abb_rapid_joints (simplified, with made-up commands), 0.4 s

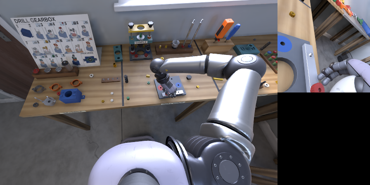R joints 100 44 56 106 98 98 13, 385 -206 41, 1 0 -100, -70 -72 0, 34, tips 13 16 104, 20 63 105, 5 63 105, -9 34 55. Torso joints 809. Base. Head -6 63. Camera 114 -8 612, 45 -4 -89, -10 -99 0
MoveAbsJ [100.0,44.1,56.2,106.0,97.9,98.2,12.8], v10, fine, tool0;
g_MoveTo 34.1;
Set_thumb [13.0,16.1,104.3];
Set_index [19.9,62.8,105.5];
Set_middle [5.3,62.8,105.0];
Set_ring [-8.8,33.8,54.9];
Set_torso [808.9];
Set_base [0.0,0.0,0.0];
Set_head [-5.8,62.9];

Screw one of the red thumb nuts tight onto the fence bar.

MoveAbsJ [108.7,48.2,44.6,129.3,61.9,91.4,-24.9], v300, fine, tool0;
g_MoveTo 33.8;
Set_thumb [13.4,16.4,104.3];
Set_index [19.9,62.7,105.5];
Set_middle [5.3,63.5,105.0];
Set_ring [-8.8,33.8,55.0];
Set_torso [808.0];
Set_base [0.0,-0.1,0.0];
Set_head [-5.7,62.8];
